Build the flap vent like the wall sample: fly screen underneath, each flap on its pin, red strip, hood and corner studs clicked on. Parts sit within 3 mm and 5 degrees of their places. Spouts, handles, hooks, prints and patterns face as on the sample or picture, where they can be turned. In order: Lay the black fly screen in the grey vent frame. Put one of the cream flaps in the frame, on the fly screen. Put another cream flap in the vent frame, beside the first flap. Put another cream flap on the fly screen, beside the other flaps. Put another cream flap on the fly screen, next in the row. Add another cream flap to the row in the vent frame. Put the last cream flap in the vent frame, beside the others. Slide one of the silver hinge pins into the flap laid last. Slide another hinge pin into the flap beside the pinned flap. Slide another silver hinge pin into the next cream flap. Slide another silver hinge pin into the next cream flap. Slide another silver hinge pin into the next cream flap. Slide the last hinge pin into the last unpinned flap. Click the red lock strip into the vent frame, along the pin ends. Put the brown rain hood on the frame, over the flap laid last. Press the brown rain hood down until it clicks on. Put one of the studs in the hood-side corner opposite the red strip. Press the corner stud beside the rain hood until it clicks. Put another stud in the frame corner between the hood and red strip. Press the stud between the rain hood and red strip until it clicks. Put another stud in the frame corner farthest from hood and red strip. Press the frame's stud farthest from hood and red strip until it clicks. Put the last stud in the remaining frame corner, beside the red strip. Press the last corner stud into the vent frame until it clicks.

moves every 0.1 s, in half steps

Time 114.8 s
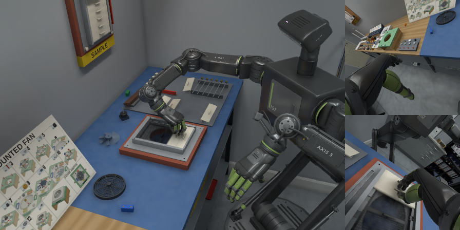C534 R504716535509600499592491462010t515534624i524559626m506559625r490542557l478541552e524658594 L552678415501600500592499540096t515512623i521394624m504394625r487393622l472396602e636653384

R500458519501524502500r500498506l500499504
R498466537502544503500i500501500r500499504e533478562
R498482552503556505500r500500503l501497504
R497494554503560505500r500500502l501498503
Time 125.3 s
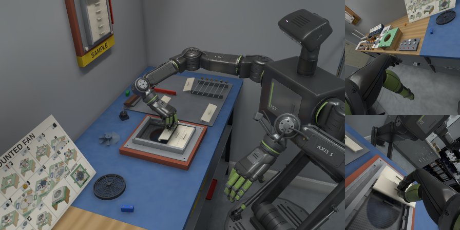C534 R495711537508599489593489465000t515538624i524552625m506553624r490543556l478542551e523657594 L552678415501600500592499540096t515512623i521394624m504394625r487393622l472396602e636652384

R504508499502508503500
R504508502502506503500
R503506505
R504506507
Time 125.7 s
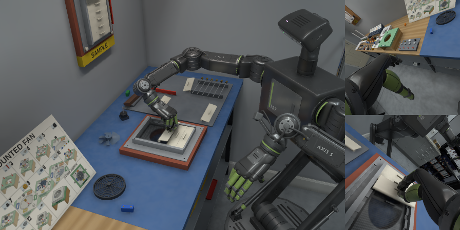C534 R496713537506599490592491461000t515538624i524552625m506553624r490543556l478542551e524657595 L552678415501600500592499540096t515512623i521394624m504394625r487393622l472396602e636652384

R503504505
R502504503502500499500
R503506501503500498500
R502508499506500498500t503513495i499494498
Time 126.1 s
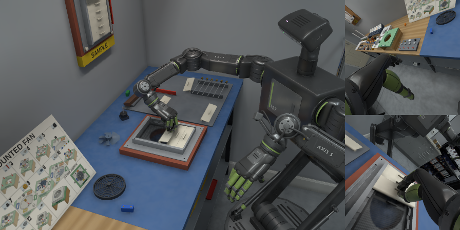C534 R496715538506599491592491461000t515538624i524552625m506553624r490543556l478542551e524658595 L552678415501600500592499540096t515512623i521394624m504394625r487393622l472396602e636652384

R502510499506500498500
R502510499506500498500
R502508499506500501500
R502506499504500502500
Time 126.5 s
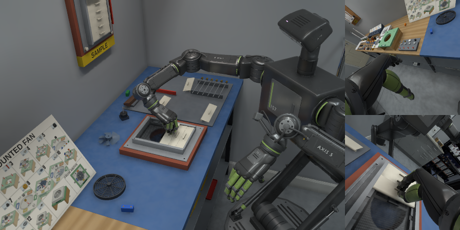C534 R496717537507600496592491461000t515538624i525552625m506553624r490543556l478542551e523659593 L552678415501600500592499540096t515512623i521394624m504394625r487393622l472396602e636652384

R502504499503500501500
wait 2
R501498502
hold
Rt501510497i498496498m499495497
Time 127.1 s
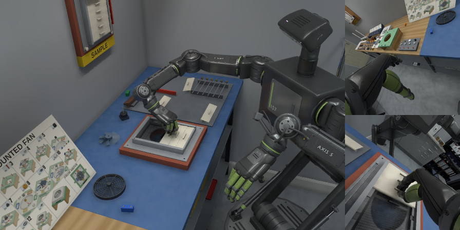C534 R496718537507600497592493461000t515538624i524553625m506553624r490543556l478542551e523659592 L552678415501600500592499540096t515512623i521394624m504394625r487393622l472396602e636652384

Rt500503499i499499499m500498499
Rt500499500i500501500m500501500
Rt500497500i501503500m500503500
R501494502t500495500i501505500m500505500
R501480502t500494500i500508500m500506500r500498503l500498504
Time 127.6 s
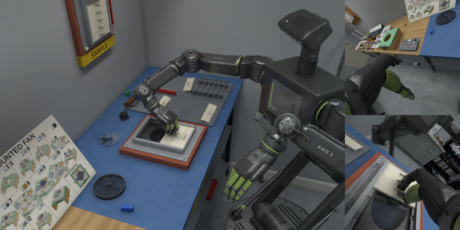C534 R496717537507600497592493460008t515534624i525557625m506558624r490543556l478542551e523659592 L552678415501600500592499540096t515512623i521394624m504394625r487393622l472396602e636652384

R504464507501504502500t500497500i499506500m500504501r500498506l500499503
R508460531501520502500i499503500r500500505l501498506e521478543
R515464560502538503500r500500503l501500503
R519480583503550505500r500500502l500500503
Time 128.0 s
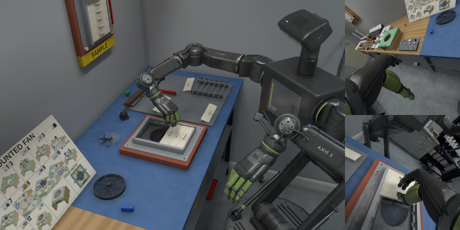C534 R497711544505600498585495447014t515532624i524561625m506561625r490542562l479540556e527655602 L552678415501600500592499540096t515512623i521394624m504394625r487393622l472396602e636652384

R521494594503556505500m500501500r500500502l500500502
R519502595504560502500r500500502
R520502592504560502500r500500502
R520502592505560504500l500500501 L502500499
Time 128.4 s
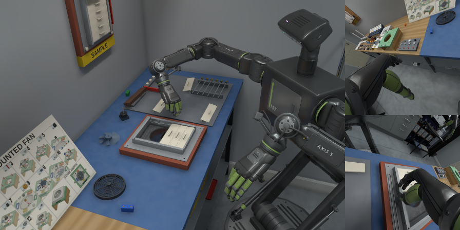C534 R501711564501600499554499416014t515532624i524561625m506561625r490541564l478540558e545656624 L552678415501600500592499540096t515512623i521394624m504394625r487393622l472396602e636652384

R520502592507558503500r500499501
R521500594506558501500r500499501
R521500594506560501500r500499501l501499501
R518502593506560501500
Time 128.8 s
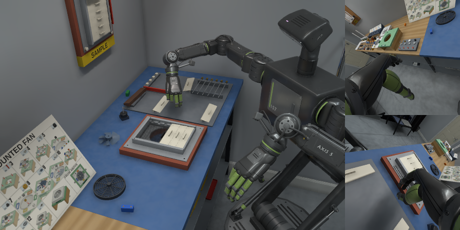C534 R505711588500600504506504400014t515532624i524561625m506561625r490540566l479539560e566659636 L552678415501600500592499540096t515512623i521394624m504394625r487393622l472396602e636652384

R518502593507558500500e590514528
R520502592507558500500e582520520
R519502591506560498500e576516515
R517502592506560498500e569504510
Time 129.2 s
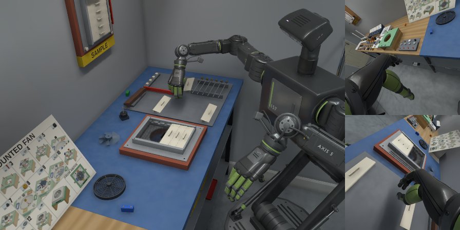C534 R509712608504600507461508408014t515532624i524561625m506561625r490540566l479539560e585662641 L552678415501600500592499540096t515512623i521394624m504394625r487393622l472396602e636652384

R517502592506558498500e564500506
R518502593508558497500e557500503
R516502594507560496500
R515502593504560495500
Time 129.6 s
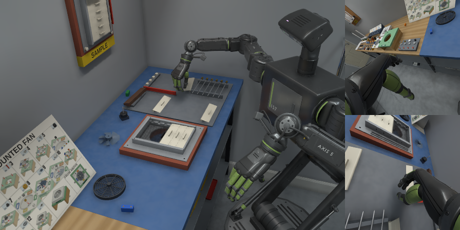C534 R513713629510599508425513435014t515532624i524561625m506561625r490540566l479539560e597662642 L552678415501600500592499540096t515512623i521394624m504394625r487393622l472396602e636652384

R517500592504560495500
R518502593504558495500
R515502593504558495500
R516502594504560495500e512492500
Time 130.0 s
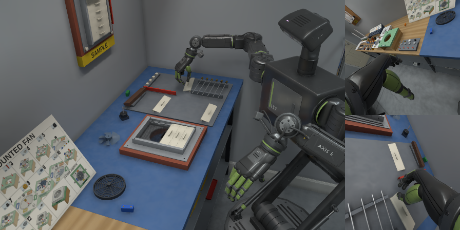C534 R516714648516599504406517469014t515532624i524561625m506561625r490540566l479539560e603659642 L552678415501600500592499540096t515512623i521394624m504394625r487393622l472396602e636652384

R517502592504558495500e509494499
R516508587501556494500e500494500
R514514579501550494500
R510522556502536496500
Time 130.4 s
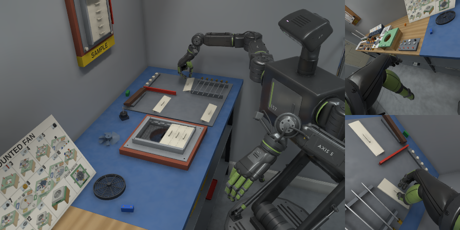C534 R520716667521598497403521510014t515532624i524561625m506561625r490540566l479539560e603658642 L552678416501600500592500540096t515512623i521394624m504394625r487393622l472396602e636652384

R505524530503520498500
R500514512502508499500
hold
R499498496
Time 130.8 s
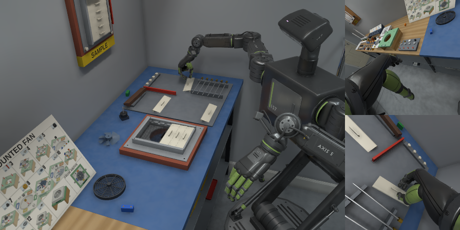C534 R520720671521598495404522519014t515532624i524561625m506561625r490540566l479539560e602658642 L552678415501600500592500540096t515512623i521394624m504394625r487393622l472396602e636652384

R501498497
hold
hold
R499498496
R498496494
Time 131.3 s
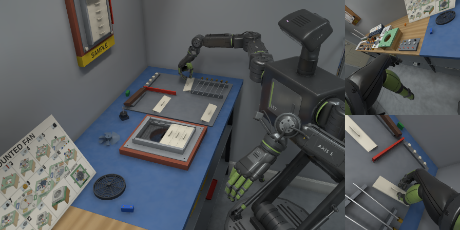C534 R520720671521598495404522519014t515532624i524561625m506561625r490540566l479539560e602658642 L552678416501600500592499540096t515512623i521394624m504394625r487393622l472396602e636652384

hold
hold
hold
R499510498
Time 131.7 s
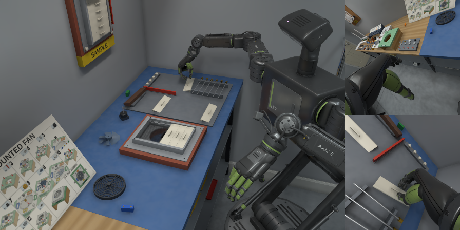C534 R520720671521598495404522519014t515532624i524561625m506561625r490540566l479539560e602658642 L552678415501600500592499540096t515512623i521394624m504394625r487393622l472396602e636652384

R496524498
R496530498
R499528498
R502522499
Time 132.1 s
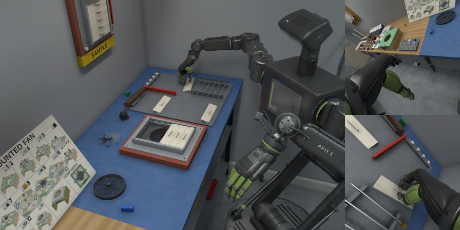C534 R520727671521598495404522519014t515532624i524561625m506561625r490540566l479539560e601660642 L552678416501600500592499540096t515512623i521394624m504394625r487393622l472396602e636652384

R502514499
R501506497
R501502497
R501500497
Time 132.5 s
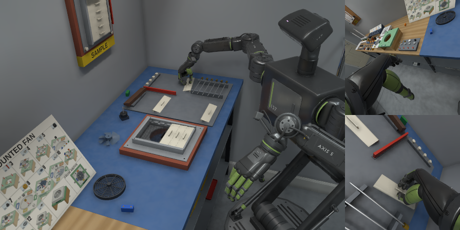C534 R520729671521598495404522519014t515532624i524561625m506561625r490540566l479539560e601660642 L552678415501600500592500540096t515512623i521394624m504394625r487393622l472396602e636652384

hold
Ri499500500
hold
Rt500504500i500495500m500495500
hold
Ri500495500m500495500
Ri500495500m500495500
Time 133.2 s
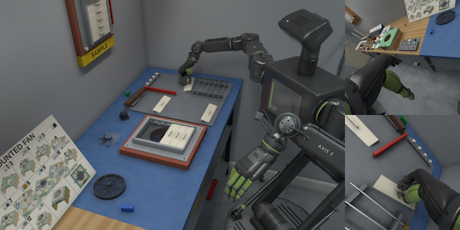C534 R520729671521598495404522519007t515535624i524557625m506557625r490540566l479539560e601660642 L552678416501600500592499540096t515512623i521394624m504394625r487393622l472396602e636652384

Rt500499500i500495500m500495500
Ri500495500m500495500
Rt501505499i499499499m500499499l500500499
Rt501512497i498496498m499497497r500500497l500500498
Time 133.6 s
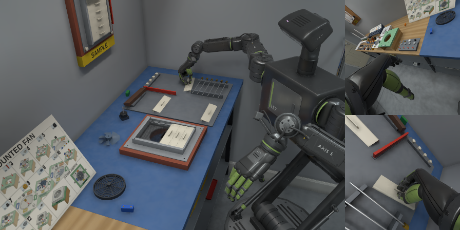C534 R520729671521598495404522519002t515534624i524552625m506552625r490540566l479539560e601660642 L552678416501600500592500540096t515512623i521394624m504394625r487393622l472396602e636652384

R501496497t501516495i498495497m499495496l501500497
R501480497500498500500t501513496r500500497
R499460491501494502500i499493497m500494497r500500497l501501497
R494446468501482502500r500500497
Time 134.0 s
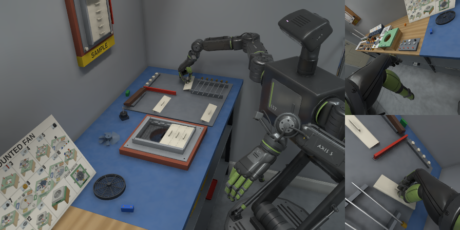C534 R520725670521598496404521517000t515538624i523552625m506552624r490540562l479539556e602659642 L552678416501600500592500540096t515512623i521394624m504394625r487393622l472396602e636652384

R486444442501466504500r500500497l500500498
R482460421501452504500i498494498r500500497l500500498
R479478409500442507500e502516499
R477488403500438507500r500501498l500501498
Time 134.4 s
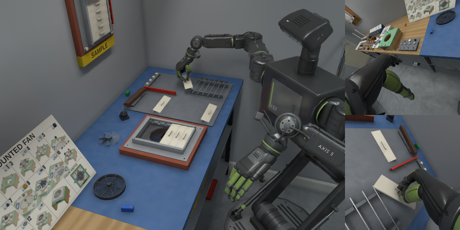C534 R517717658518598502402518490000t515538624i523552625m506552624r491540559l479540554e603660642 L553678415501600500592500540096t515512623i521394624m504394625r487393622l472396602e636652384

R477490403499440506500
R478492404499440506500
R479490406497440507500t501512496r499501499l500501499
R478490404494440506500
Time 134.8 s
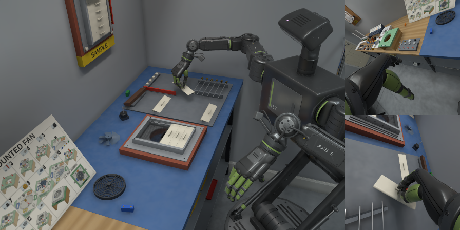C534 R511715635509599509419513442000t515538624i523552625m506552624r490541557l479541552e599661642 L552678415501600500592499540096t515512623i521394624m504394625r487393622l472396602e636652384

R478490404494440506500
R478488407494438506500r500501499l500501499
R479490406495438503500e442508495
R479490406495440503500
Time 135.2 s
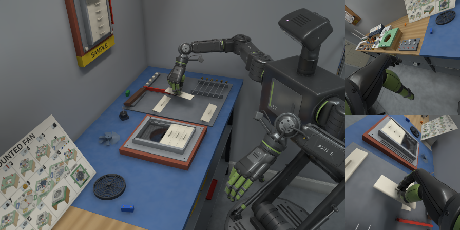C534 R506713614501600508454508412000t515538624i523552625m506552624r490542556l478542551e588662642 L552678415501600500592499540096t515512623i521394624m504394625r487393622l472396602e636652384

R478488407493440504500
R478490407492440503500
R478490407492440503500
R479490409493440500500
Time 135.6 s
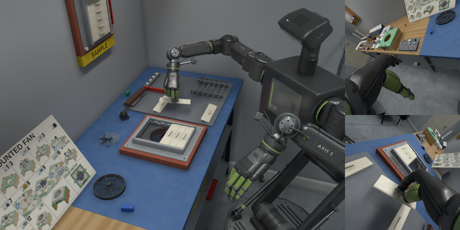C534 R501711594496600502498502400000t515538624i523552625m506552624r490542556l478542551e571660638 L552678415501600500592499540096t515512623i521394624m504394625r487393622l472396602e636652384

R479490409493440500500
R478490407493440500500
R478490407493440500500
R476488408492440498500
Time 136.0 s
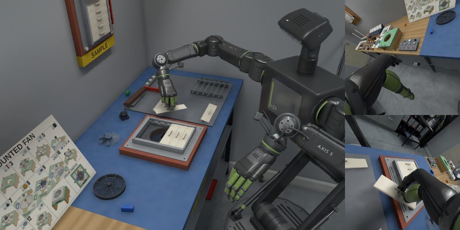C534 R496710573497600495543497410000t515538624i523552625m506552624r490542556l478542551e550656627 L552678415501600500592499540096t515512623i521394624m504394625r487393622l472396602e636652384

R478490407493440497500
R478490407493440497500
R479490409493440497500
R479494413496444498500e424496387
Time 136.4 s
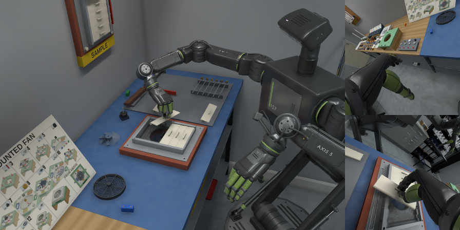C534 R491708556502599490575492434000t515538624i523552625m506552624r490542556l478542551e531655607 L552678415501600500592499540096t515512623i521394624m504394625r487393622l472396602e636652384

R481502419496448498500t500512496i499494497m499495498r500501499e437500386
R486512442496462498500e458508410
R494522466499478498500
R498516487498490501500
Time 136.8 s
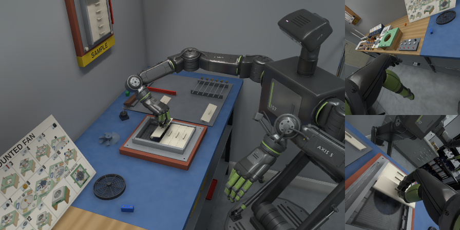C534 R488711540508599489592488464000t514538624i523552625m506553625r490543555l478542551e521656588 L552678415501600500592499540096t515512623i521394624m504394625r487393622l472396602e636652384

hold
hold
hold
hold
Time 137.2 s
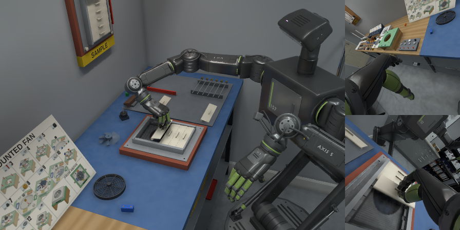C534 R488711539508599489593488465000t514538624i523552625m506553625r490543555l478542551e521656588 L552678415501600500592499540096t515512623i521394624m504394625r487393622l472396602e636652384

hold
hold
R502498503
hold
hold
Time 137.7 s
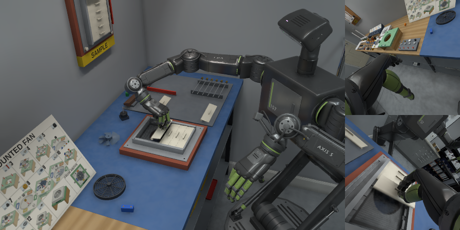C534 R487711540508599489593489465000t514538624i523552625m506553625r490543555l478542551e521656588 L552678415501600500592499540096t515512623i521394624m504394625r487393622l472396602e636652384

hold
R504502502499502503500
R506506506500506507500
R506508506
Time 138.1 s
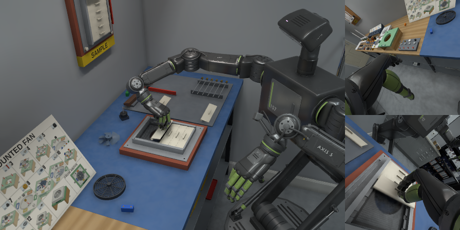C534 R488713540505599489592491463000t514538624i523552625m506553625r490543555l478542551e522656590 L552678415501600500592499540096t515512623i521394624m504394625r487393622l472396602e636652384

R503506505t500512496i499495498m500494497
R503506505
R503504505
R505504504
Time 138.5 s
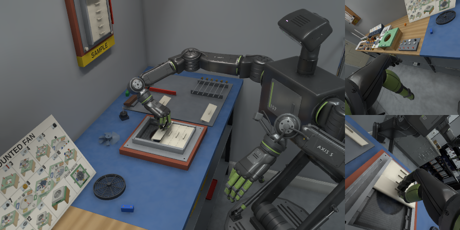C534 R488714541505599488592491463000t514538624i523552625m506553625r490543555l478542551e522657592 L552678415501600500592499540096t515512623i521394624m504394625r487393622l472396602e636652384

R504506502502500499500
R501508502506500498500
R500510500508500497500
R500510500506500498500
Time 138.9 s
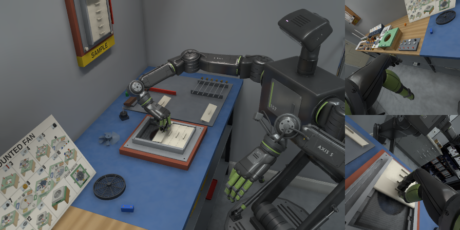C534 R488717541506600492592491462000t514538624i523552625m506553625r490543555l478542551e522658590 L552678415501600500592499540096t515512623i521394624m504394625r487393622l472396602e636652384

R502508499506500501500
R502506499
R503504501503500501500
R503504501
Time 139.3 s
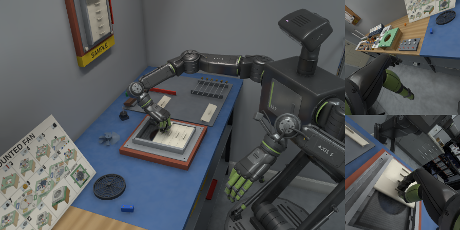C534 R488717541505600495592493462000t514538624i523552625m506553625r490543555l478542551e521658589 L552678415501600500592499540096t515512623i521394624m504394625r487393622l472396602e636652384

hold
hold
R503496501497500502500
R504486502493500504500
R504478502492502505500
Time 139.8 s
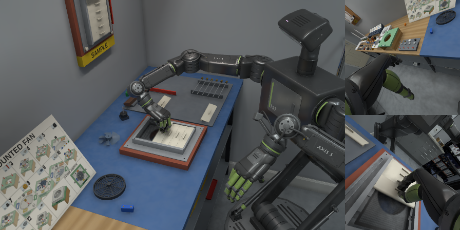C534 R488717541504600493592494462000t514538624i523552625m506553625r490543555l478542551e522657590 L552678415501600500592499540096t515512623i521394624m504394625r487393622l472396602e636652384

R503476501493502507500
R502476499493502507500
R503480501493502504500t502512496i500496499m499493497e506488513
R503488501
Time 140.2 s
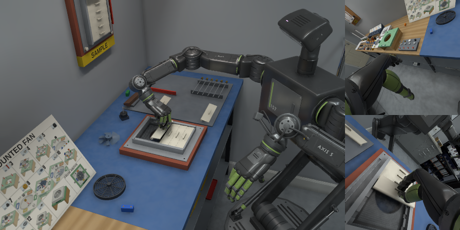C534 R488712541500599488592496461000t514538624i523553625m506553625r490543555l478542551e524655594 L552678415501600500592499540096t515512623i521394624m504394625r487393622l472396602e636652384

R502492499497500502500
R502496499498500501500
hold
hold
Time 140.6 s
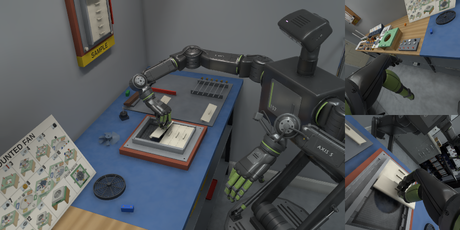C534 R488712540499599487592496461000t515538624i524553625m506552625r490543555l478542551e524655595 L552678415501600500592499540096t515512623i521394624m504394625r487393622l472396602e636652384

R502502499503494498500
R501508497505490497500
R501510497503492498500
R502508503
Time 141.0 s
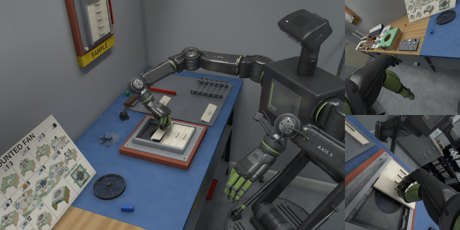C534 R488714540501599489594495465000t515538624i524553625m506552625r490543555l478542551e522656592 L552678415501600500592499540096t515512623i521394624m504394625r487393622l472396602e636652384

R503506505
R504504507
R504504502502500499500
R503506501504500499500
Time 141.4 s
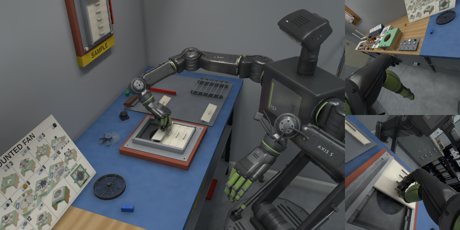C534 R488715541502599490594495465000t515538624i524553625m506553625r490543555l478542551e523656592 L552678415501600500592499540096t515512623i521394624m504394625r487393622l472396602e636652384

R502508499506500498500
R501508497506500498500
R501510497506500498500
R502508499506500501500
